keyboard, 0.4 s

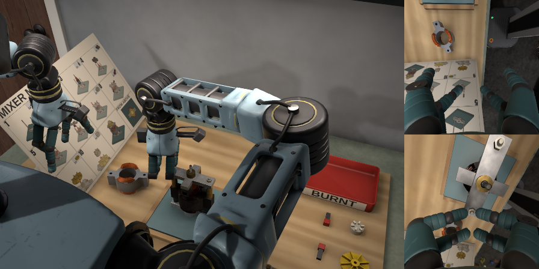R -92 637 639, 0 100 0, -6 0 -100, 10, tips 19 -13 109, 19 13 109, -19 10 108, -19 -10 108. L -314 569 655, 1 100 -1, -39 0 -92, 112, tips 19 64 132, 19 -71 129, -19 -24 131, -19 24 131. Base. Camera 780, -1 64 77, 100 1 0

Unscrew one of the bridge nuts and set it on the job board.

R> d10 w12 e51 middle 0 1 1 ring 0 -2 1
